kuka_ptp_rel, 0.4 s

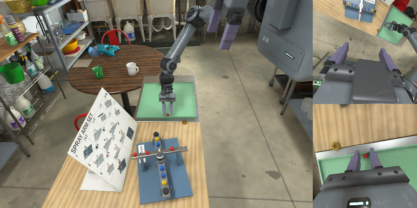R joints 59 56 -110 80 -25 15 -144, 429 -308 883, 10 49 -87, 98 -20 -1, 30. L joints 150 25 -97 127 -62 43 -155, 306 25 1454, 15 -13 -98, 1 -99 13, 94. Torso joints 626. Base. Camera 538 587 1687, -4 -78 -63, -99 12 -8

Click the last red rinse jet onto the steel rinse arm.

R: PTP_REL {A1 -0.41, A2 -0.50, A3 -0.04, A4 -0.78, A5 0.36, A6 0.29, A7 -0.12}
R: GRIP(0.0)
